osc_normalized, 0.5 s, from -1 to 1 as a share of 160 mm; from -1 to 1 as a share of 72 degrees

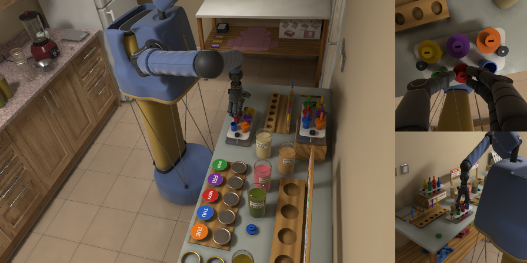R 503 -38 134, 0 0 -100, -4 -100 0, 22, tips 0 -24 177, 15 20 177, -15 22 177. Base. Camera 1188 -1379 1397, -44 59 -68, 86 50 -11

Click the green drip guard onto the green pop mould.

[-0.016, 0.038, 0.138, -0.005, 0.000, -0.007, 0.68, 0.000, 0.000, 0.000, 0.000, 0.008, 0.001, 0.000, 0.006, 0.001, 0.000, 0.000, 0.000]
